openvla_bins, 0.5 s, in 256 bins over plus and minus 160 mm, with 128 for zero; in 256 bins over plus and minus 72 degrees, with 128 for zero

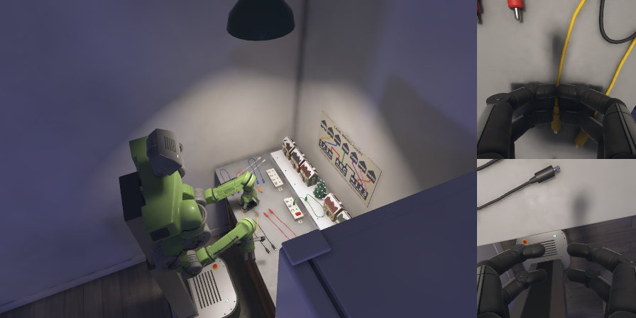R 51 493 1595, 7 70 71, 18 69 -70, 25, tips 18 -21 131, 18 20 130, -18 21 130, -18 -21 130. L 69 290 1866, 7 70 71, -83 43 -35, 0, tips 19 6 131, 18 -7 131, -18 -11 129, -18 11 129. Base. Camera 1532, -7 -70 -71

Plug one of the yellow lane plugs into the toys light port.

128 128 128 128 128 128 50 128 128 128 128 128 128 128 128 128 128 128 128 123 112 107 130 151 151 0 128 128 128 128 128 128 128 128 128 128 128 128 128 128 128
